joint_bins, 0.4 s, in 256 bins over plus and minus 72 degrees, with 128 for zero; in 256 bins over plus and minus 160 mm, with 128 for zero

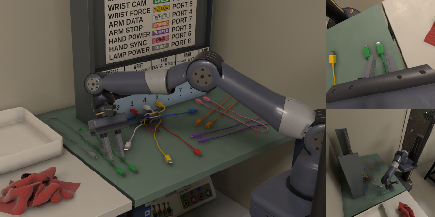R joints -34 72 27 18 102 -139, 508 386 51, -46 5 -89, 10 99 0, 28. Torso joints 437. Base. Camera -600 1119 795, 71 -58 -40, -63 -78 2

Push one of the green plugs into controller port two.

128 129 127 128 129 128 64 128 128 128 128
